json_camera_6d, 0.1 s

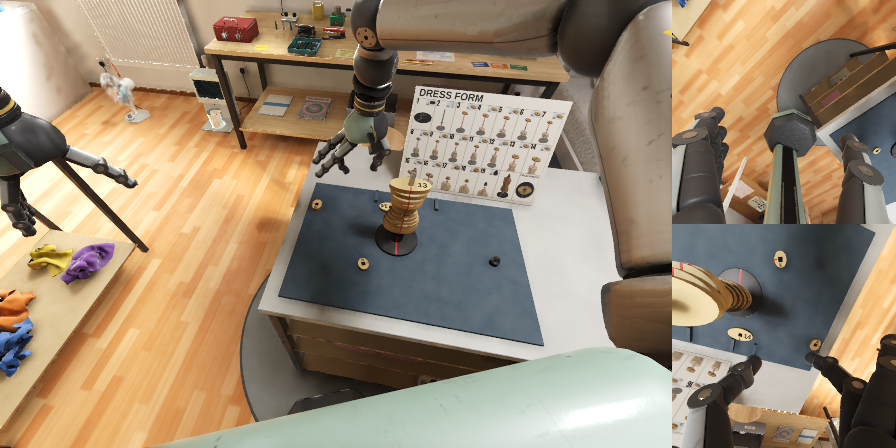R 57 -136 679, -5 61 79, -98 12 -16, 50, tips 0 -35 145, 23 102 130, 0 32 147, -23 101 130. L -425 -42 473, 0 61 79, 82 -45 35, 126, tips 0 76 145, 23 -74 147, 0 -74 147, -23 -74 147. Base. Camera 677, 0 -61 -79
{"right": {"position": [0.057, -0.136, 0.679], "rotation": [0.191, 0.781, -0.595, -0.980, 0.121, -0.156], "gripper": 0.050, "thumb": [0.000, -0.035, 0.145], "index": [0.023, 0.102, 0.130], "middle": [0.000, 0.032, 0.147], "ring": [-0.023, 0.101, 0.130]}, "left": {"position": [-0.425, -0.042, 0.473], "rotation": [-0.569, -0.655, 0.498, 0.823, -0.449, 0.349], "gripper": 0.126, "thumb": [0.000, 0.076, 0.145], "index": [0.023, -0.074, 0.147], "middle": [0.000, -0.074, 0.147], "ring": [-0.023, -0.074, 0.147]}, "base": [0.000, 0.000, 0.000]}

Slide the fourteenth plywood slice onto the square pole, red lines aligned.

{"right": {"position": [0.066, -0.138, 0.715], "rotation": [-0.232, 0.767, -0.599, -0.972, -0.198, 0.123], "gripper": 0.049, "thumb": [0.000, -0.035, 0.145], "index": [0.023, 0.102, 0.130], "middle": [0.000, 0.032, 0.146], "ring": [-0.023, 0.102, 0.129]}, "left": {"position": [-0.424, -0.041, 0.472], "rotation": [-0.569, -0.655, 0.498, 0.823, -0.449, 0.349], "gripper": 0.126, "thumb": [0.000, 0.076, 0.145], "index": [0.023, -0.074, 0.147], "middle": [0.000, -0.074, 0.147], "ring": [-0.023, -0.074, 0.147]}, "base": [0.000, 0.000, 0.000]}
